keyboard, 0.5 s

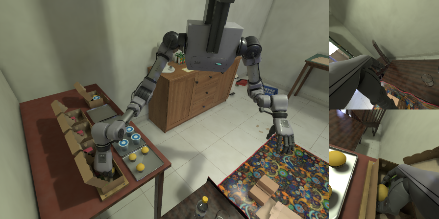R -237 744 487, -9 97 23, 17 24 -96, 28, tips 15 16 124, 23 75 125, 5 43 71, -11 40 63, -27 38 57. L 590 626 585, -1 98 -18, 6 18 98, 96, tips 15 12 123, 26 -105 124, 5 -106 125, -16 -106 122, -40 -102 103. Base. Camera 1583, 3 59 81, 100 -5 0

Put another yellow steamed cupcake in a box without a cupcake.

R> d1 r4 s1 i10 q1 j4 index 0 2 0 middle 0 0 3 ring 0 0 2 little 0 0 1
